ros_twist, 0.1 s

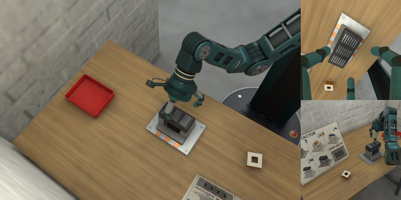R 536 -217 175, 0 -1 -100, -99 -14 0, 95, tips 0 -56 152, 48 28 153, -48 28 153. Base. Camera 882 36 1047, -30 -34 -89, -68 73 -5

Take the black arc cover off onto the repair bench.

twist: {linear: {x: 0.000, y: 0.000, z: 0.000}, angular: {x: 0.00, y: 0.00, z: 0.00}}
gripper: {position: 0.095}
thumb: {thumb_x: 0.000, thumb_y: 0.000, thumb_z: 0.000}
index: {index_x: 0.000, index_y: 0.000, index_z: 0.000}
middle: {middle_x: 0.000, middle_y: 0.000, middle_z: 0.000}
cmd_vel: {linear: {x: 0.000, y: 0.000}, angular: {z: 0.00}}
